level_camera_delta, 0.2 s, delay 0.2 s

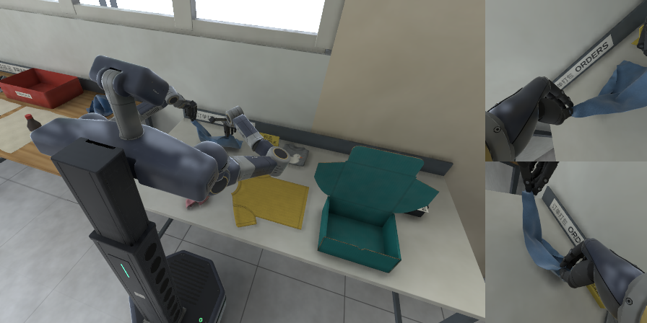R -54 777 1100, -2 100 9, -19 -9 98, 0, tips 15 40 123, 21 54 125, 4 56 124, -13 52 122, -28 53 109. L -248 739 1188, 5 99 9, -42 11 -90, 0, tips 15 -39 124, 22 -51 126, 4 -45 124, -13 -47 122, -28 -49 110. Base. Camera 923, 2 66 75, 100 -4 0

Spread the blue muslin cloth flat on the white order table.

R524449522504494501499t500503499i500497499m500500500r500500500l500500500 L508459514503500499500t501491497i499507498m500501500r500499500l500500500 B500500500
